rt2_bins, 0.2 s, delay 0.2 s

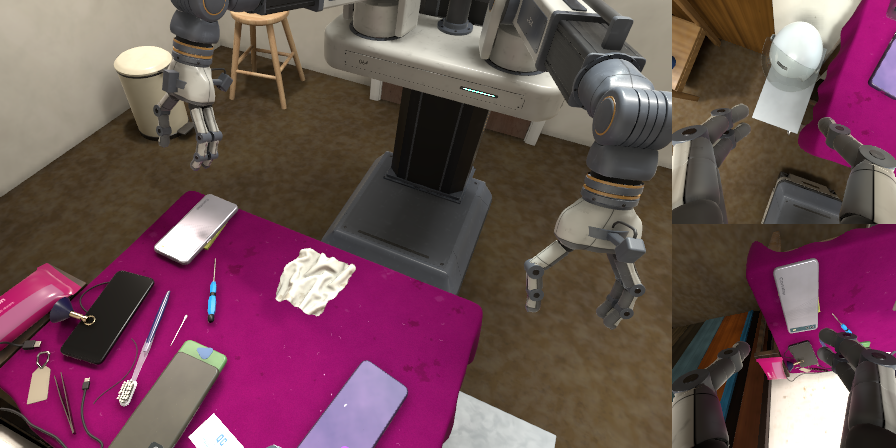R 670 -277 151, 41 -7 -91, 17 98 0, 76, tips 0 -47 145, 12 46 147, -12 46 147. L 677 367 133, 42 13 -90, 30 -96 0, 76, tips 0 47 145, 12 -46 147, -12 -46 147. Camera 1089 215 629, -60 -28 -75, -44 90 2

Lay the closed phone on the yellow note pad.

1 128 128 128 128 128 128 100 128 128 128 128 128 128 128 128 128 128 128 128 128 128 128 101 128 128 128 128 128 128 128 128 128
